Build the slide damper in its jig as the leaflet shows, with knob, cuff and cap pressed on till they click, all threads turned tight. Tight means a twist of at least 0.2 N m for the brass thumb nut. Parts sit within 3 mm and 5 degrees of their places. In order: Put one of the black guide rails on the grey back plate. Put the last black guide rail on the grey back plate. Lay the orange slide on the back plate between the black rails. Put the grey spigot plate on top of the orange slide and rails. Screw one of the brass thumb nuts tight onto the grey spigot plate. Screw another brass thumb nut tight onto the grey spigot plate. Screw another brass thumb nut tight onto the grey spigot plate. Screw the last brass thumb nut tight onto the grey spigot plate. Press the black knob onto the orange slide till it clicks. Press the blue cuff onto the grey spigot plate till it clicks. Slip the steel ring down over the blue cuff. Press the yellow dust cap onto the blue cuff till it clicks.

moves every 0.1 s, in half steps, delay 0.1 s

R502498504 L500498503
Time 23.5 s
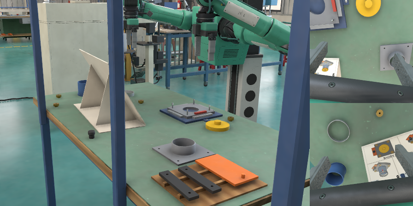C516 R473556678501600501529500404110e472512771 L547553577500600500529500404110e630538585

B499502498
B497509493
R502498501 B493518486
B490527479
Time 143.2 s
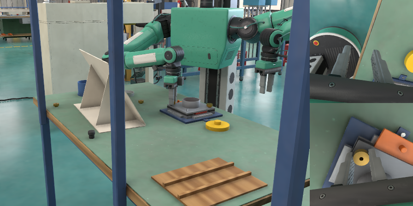C516 R521612626500600501539499592025e450574684 L614590595500600501421500439035e694502628

hold
R499500504500452500510
R500500503500402500500
R500500503500380500500
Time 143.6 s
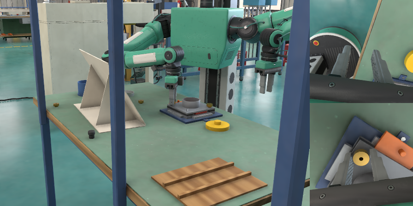C516 R521612626500600501517499599035e450573684 L614591595500600501421500439035e694502628

R499496502498380499500
R498498503498380499500
R499498502500382500500
R499498502500382500500
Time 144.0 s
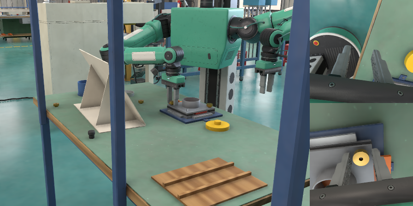C516 R521612627500600501434500575035e447566683 L614590595500600501421500439035e694502628

R500498503500380500500
R500496503500382500500
R500498503500380500500
R499498502498380499500
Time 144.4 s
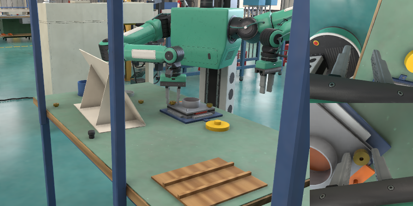C516 R521612626500600501400500497035e446560682 L614591595500600501421500439035e694502628

R499498502498382499500
R500496503500382500500
R500498503500380500500
R499498502500382500500
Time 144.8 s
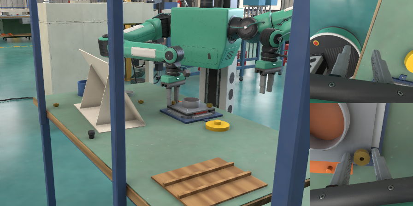C516 R521612627500600501439500421035e445555681 L614590595500600501421500439035e694502628

R500498503500382500500
R500498503500380500500
R499498502500382500500
R499500502500380500500
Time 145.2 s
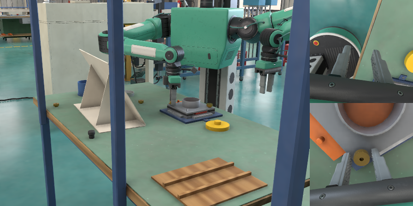C516 R521612626500600500522501402035e445550680 L614590595500600501421500439035e694502628

R500498503500382500500
R500498503500382500500
R500498503500382500500
R499498502500382500500
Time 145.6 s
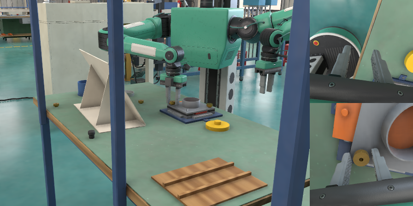C516 R521612626500600500589500455035e445547679 L614590595500600501421500439035e694502628

R499498502500390500465
R500498503500432500500
R500498503500484500500
R500498503500546500500
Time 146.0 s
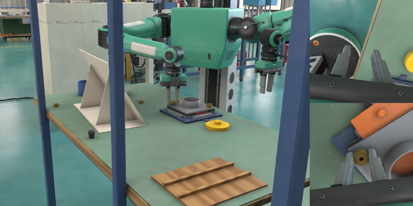C516 R521612626500600500599500515024e445544679 L614591595500600501421500439035e694502628

R500498503500594500500
R500498503500616500500
R500498503500618500500
R500498503500618500500
